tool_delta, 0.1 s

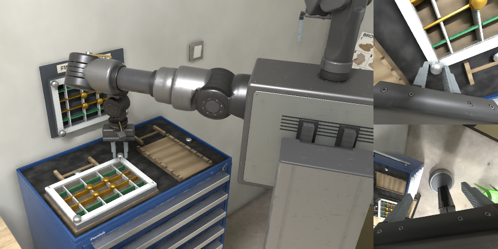R 436 353 1213, 0 100 0, 96 0 -26, 110. L -229 802 1194, 0 100 0, -100 0 -7, 31. Base. Camera 850, 1 49 87, 100 -3 0

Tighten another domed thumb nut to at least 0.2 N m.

R500500500 L500500500500500500469 B500500500
